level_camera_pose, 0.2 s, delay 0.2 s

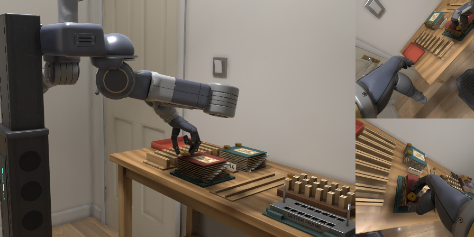R 32 362 1368, 1 100 1, 96 -1 29, 34, tips 15 22 124, 24 72 125, 6 71 125, -10 40 65, -21 40 59. L -266 184 1586, -10 99 -7, -92 -12 -37, 96, tips 15 12 123, 21 -106 124, 4 -106 125, -13 -107 122, -28 -104 102. Base. Camera 443, 0 18 98, 100 -2 0
R508590592501600501596499529034t500500500i500500500m500500500r500500500l500500500 L433546647490599493408488463096t500500500i500500500m500500500r500500500l500500500 B500500500

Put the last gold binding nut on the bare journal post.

R513584592500600500595500532035t500499500l500499501
